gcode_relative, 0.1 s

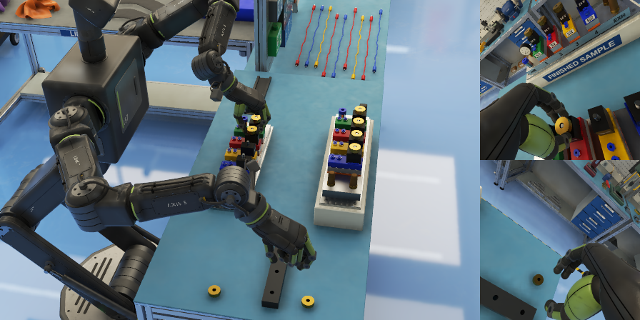R 598 -453 133, 1 0 -100, 100 -1 1, 41, tips 15 19 124, 24 74 125, 6 75 125, -10 40 66, -22 39 59. L 428 25 111, 0 2 -100, -97 -25 -1, 19, tips 14 -30 124, 24 -64 125, 6 -65 125, -10 -42 56, -22 -41 51. Base. Camera 722 -1368 1122, -18 77 -62, 98 21 -3

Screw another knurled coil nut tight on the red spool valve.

T1 G91 G1 X0.0 Y0.0 Z0.0 A0.0 B0.0 C0.0 S40.6
T2 G91 G1 X-0.4 Y0.2 Z0.1 A0.1 B0.4 C-10.2 S4.4
